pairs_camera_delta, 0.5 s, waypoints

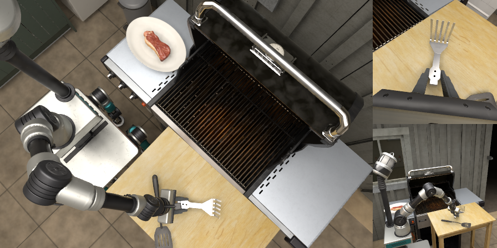R -8 360 1176, 49 22 84, -10 98 -20, 36. Camera 1248, 1 -20 -98

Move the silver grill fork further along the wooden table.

position x=+15 y=-3 z=-27 rotation rx=+0.0 ry=+0.5 rz=+1.4 grip=-36
